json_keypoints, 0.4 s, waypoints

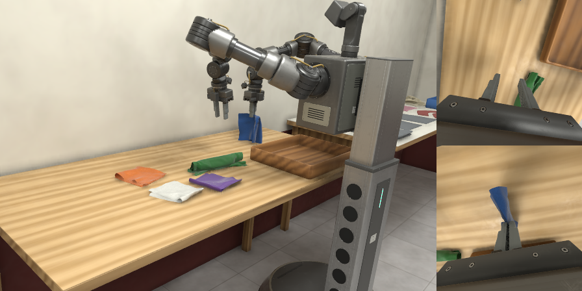R 544 -29 943, 0 0 -100, 10 -99 0, 3. L 469 253 982, 2 -21 -98, -100 -9 0, 39. Base. Camera -769 1437 1346, 70 -66 -28, -67 -74 7
{"right": {"points": [543.4, -29.4, 1063.1, 542.5, -18.0, 943.1, 544.9, -40.9, 943.1]}, "left": {"points": [467.0, 277.8, 1099.2, 439.5, 250.6, 981.8, 498.2, 255.7, 981.7]}, "base": [0.0, 0.0, 0.000]}

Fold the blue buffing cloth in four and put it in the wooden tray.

{"right": {"points": [543.8, -29.1, 1087.1, 543.0, -19.1, 967.1, 545.1, -39.1, 967.1]}, "base": [-0.1, 0.0, 0.000]}
